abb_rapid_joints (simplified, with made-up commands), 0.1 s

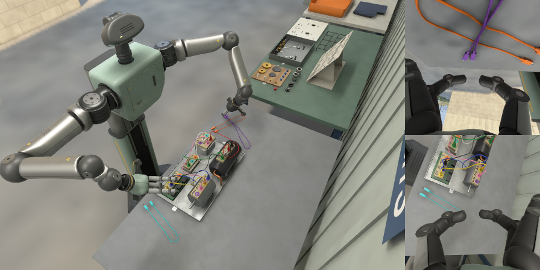R joints 81 93 -71 125 -67 24 101, 432 -321 325, 24 52 -82, 81 36 47, 22, tips 0 -20 129, 23 103 129, 0 19 131, -23 102 129. L joints 98 53 -141 96 -73 12 -151, 323 459 66, -49 16 -86, -17 -98 -8, 21, tips 0 21 129, 23 -101 131, 0 -18 131, -23 -101 130. Torso joints 820. Base. Camera 905 -640 1247, -38 54 -75, 84 55 -4
T_ROB_R: MoveAbsJ [81.3,92.7,-70.7,125.4,-66.6,23.7,101.2], v10, fine, tool0;
T_ROB_R: g_MoveTo 21.6;
T_ROB_R: Set_thumb [0.0,-20.2,129.1];
T_ROB_R: Set_index [23.0,102.8,129.0];
T_ROB_R: Set_middle [0.0,19.1,130.9];
T_ROB_R: Set_ring [-23.0,102.3,129.5];
T_ROB_L: MoveAbsJ [97.6,53.5,-141.4,96.4,-73.4,11.6,-150.8], v10, fine, tool0;
T_ROB_L: g_MoveTo 21.2;
T_ROB_L: Set_thumb [0.0,20.6,129.1];
T_ROB_L: Set_index [23.0,-101.1,130.5];
T_ROB_L: Set_middle [0.0,-18.3,130.5];
T_ROB_L: Set_ring [-23.0,-101.5,130.2];
Set_torso [820.5];
Set_base [0.0,0.0,0.0];

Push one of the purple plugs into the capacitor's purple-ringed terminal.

T_ROB_R: MoveAbsJ [81.4,92.7,-70.7,125.4,-66.7,23.8,101.2], v10, fine, tool0;
T_ROB_R: g_MoveTo 21.7;
T_ROB_R: Set_thumb [0.0,-20.3,129.0];
T_ROB_R: Set_index [23.0,102.8,129.2];
T_ROB_R: Set_middle [0.0,19.2,130.9];
T_ROB_R: Set_ring [-23.0,102.5,129.5];
T_ROB_L: MoveAbsJ [95.3,53.4,-141.3,98.3,-72.7,5.5,-155.6], v150, fine, tool0;
T_ROB_L: g_MoveTo 21.0;
T_ROB_L: Set_thumb [0.0,20.3,128.9];
T_ROB_L: Set_index [23.0,-103.6,128.1];
T_ROB_L: Set_middle [0.0,-18.0,130.6];
T_ROB_L: Set_ring [-23.0,-103.6,128.1];
